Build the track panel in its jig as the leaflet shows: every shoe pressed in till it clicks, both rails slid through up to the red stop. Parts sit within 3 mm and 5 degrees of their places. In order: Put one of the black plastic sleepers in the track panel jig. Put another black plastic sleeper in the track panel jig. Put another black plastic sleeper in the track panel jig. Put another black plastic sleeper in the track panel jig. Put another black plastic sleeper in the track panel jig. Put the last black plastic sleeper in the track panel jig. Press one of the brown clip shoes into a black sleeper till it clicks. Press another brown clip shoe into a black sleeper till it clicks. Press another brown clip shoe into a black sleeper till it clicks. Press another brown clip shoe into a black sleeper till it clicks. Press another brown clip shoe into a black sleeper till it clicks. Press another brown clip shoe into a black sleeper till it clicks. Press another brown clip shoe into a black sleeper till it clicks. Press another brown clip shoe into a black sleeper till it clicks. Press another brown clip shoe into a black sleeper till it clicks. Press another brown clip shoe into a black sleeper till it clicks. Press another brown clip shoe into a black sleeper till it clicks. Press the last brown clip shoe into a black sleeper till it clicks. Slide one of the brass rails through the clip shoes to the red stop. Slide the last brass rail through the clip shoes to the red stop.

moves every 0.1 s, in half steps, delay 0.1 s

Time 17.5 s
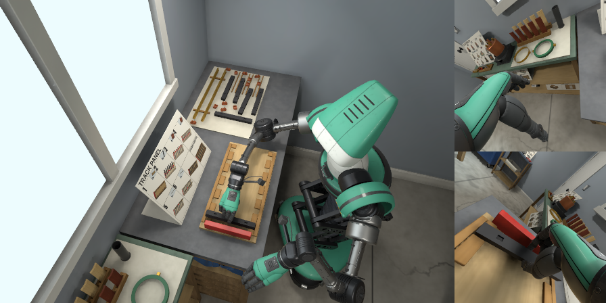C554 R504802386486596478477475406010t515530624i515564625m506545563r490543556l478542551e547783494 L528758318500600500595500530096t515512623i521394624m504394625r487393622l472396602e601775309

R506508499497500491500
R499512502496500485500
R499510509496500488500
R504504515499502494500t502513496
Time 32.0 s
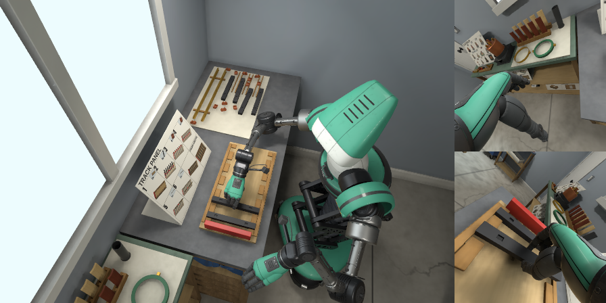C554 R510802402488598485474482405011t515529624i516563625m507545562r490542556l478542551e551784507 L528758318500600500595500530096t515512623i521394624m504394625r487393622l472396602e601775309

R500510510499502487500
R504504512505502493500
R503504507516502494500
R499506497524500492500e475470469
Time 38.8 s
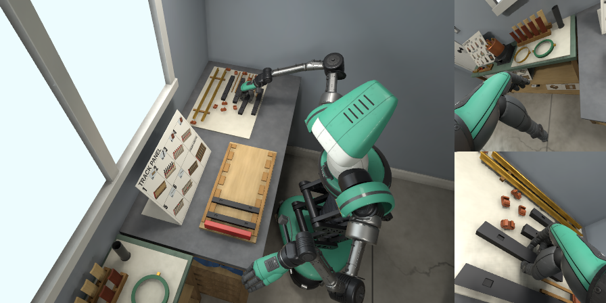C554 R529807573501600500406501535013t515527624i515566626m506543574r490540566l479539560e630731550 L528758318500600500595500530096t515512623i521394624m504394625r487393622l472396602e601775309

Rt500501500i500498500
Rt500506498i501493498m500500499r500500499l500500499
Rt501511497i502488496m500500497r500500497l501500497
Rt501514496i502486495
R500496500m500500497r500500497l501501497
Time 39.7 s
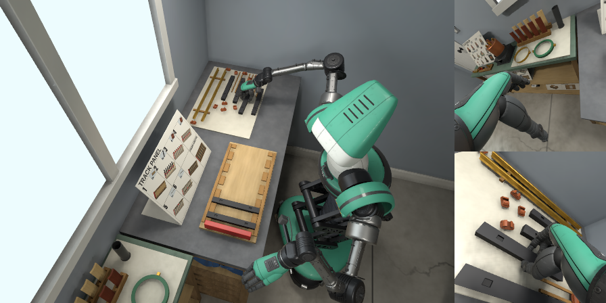C554 R529806573501600500406501535010t515529624i515563625m507543569r490540561l479539555e630730550 L528758318500600500595500530096t515512623i521394624m504394625r487393622l472396602e601775309

R500474500m500500497r500501497l500501498
R501466496
R501454491m500500497l500501498
R496442473500494500500m500501498r499501499
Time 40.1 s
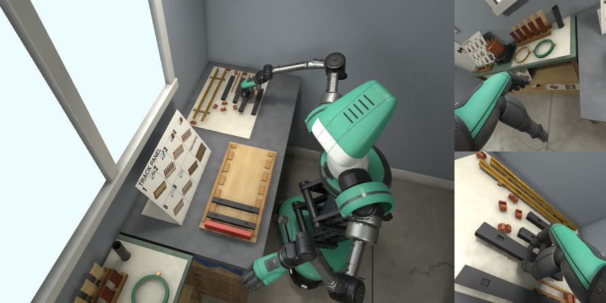C554 R529802573501600500406501535010t515529624i515564625m507543566r491540558l479540553e631730550 L528758318500600500595500530096t515512623i521394624m504394625r487393622l472396602e601775309

R488436446502486501500
R480448412502474501500
R472472382502462504500t502514496m500501499r500501499l500501499
R468494362502454504500
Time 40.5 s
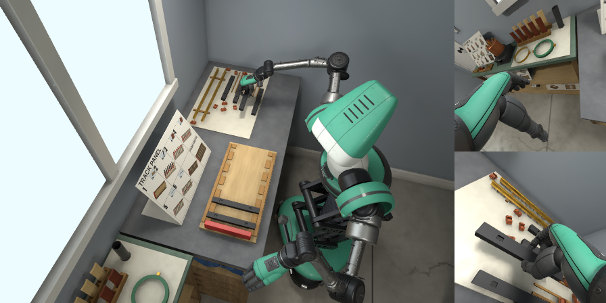C554 R526790563500600501403500526010t515529624i515564625m507544564r490541557l478541551e633728548 L529758318500600500595500530096t515512623i521394624m504394625r487393622l472396602e601775309

R467500357502450504500
R470500356502450504500
R473500356501452506500
R476500353500452507500
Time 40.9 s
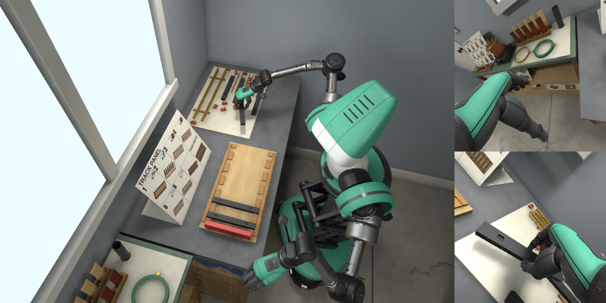C554 R520789535497600503400497493011t515529624i515564625m507545563r490542556l478542551e628731551 L528758318500600500595500530096t515512623i521394624m504394625r487393622l472396602e601775308

R481500354500450507500e434546518
R484500353498450506500
R485498355498452506500
R490500355499452504500
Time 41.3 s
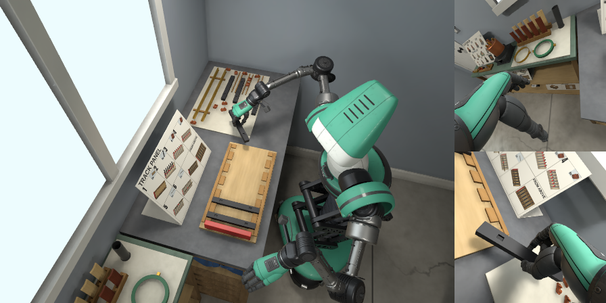C554 R515789505492600502409493460011t515529624i515564625m507545563r490542556l478542551e615739555 L528758318500600500595500530096t515512623i521394624m504394625r487393622l472396602e601775309

R493500355498452506500
R495500354498452506500
R500498355497454505500
R503498354497454505500
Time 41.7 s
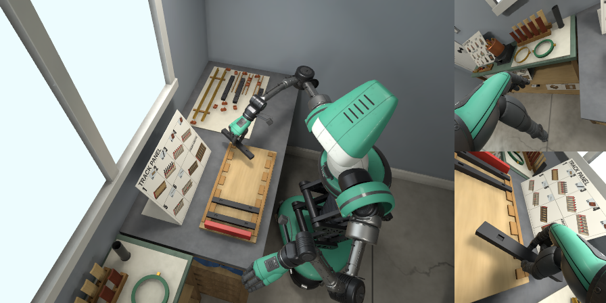C554 R513790476488599498427490432011t516529624i515564625m507545563r490542556l478542551e594754553 L528758318500600500595500530096t515512623i521394624m504394625r487393622l472396602e601775309

R505498354497454505500e388570433
R505500354497454505500e393556420
R507498355497454505500
R508510367495458504500
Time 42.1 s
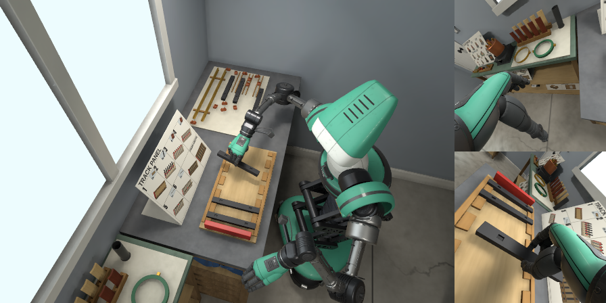C554 R513789446487599492453487413011t516529624i515564625m507545563r490542556l478542551e571769540 L528758318500600500595500530096t515512623i521394624m504394625r487393622l472396602e601775309

R507528391495470504500
R503540425496482502500
R500538457
R498528482
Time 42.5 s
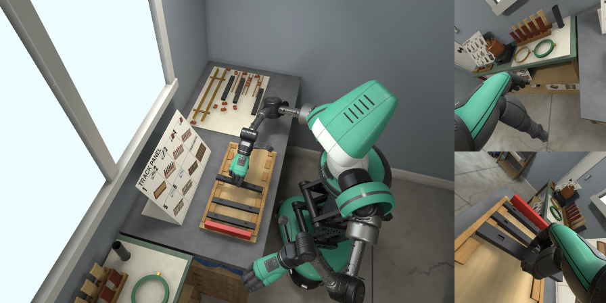C554 R514794423488598487474484405011t516529624i515564625m507545563r490542556l478542551e558777525 L528758318500600500595500530096t515512623i521394624m504394625r487393622l472396602e601775309

R499514494
hold
R502500501
hold
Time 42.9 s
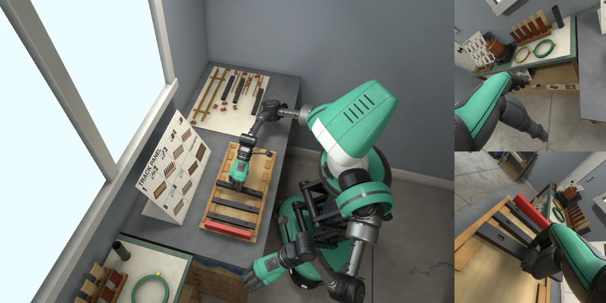C554 R514798420488598486475484405011t516529624i515564625m507545563r490542556l478542551e558779523 L528758318500600500595500530096t515512623i521394624m504394625r487393622l472396602e601775309

hold
R501510503
R501522503
R501524503
R502518501
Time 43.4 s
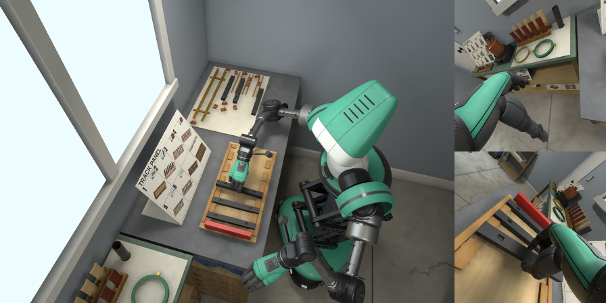C554 R514800421488598486475484405011t516529624i515564625m507545563r490542556l478542551e559780524 L528758318500600500595500530096t515512623i521394624m504394625r487393622l472396602e601775309

R504508501
R508504498499500497500
R504506501498500489500
R499512502497500483500
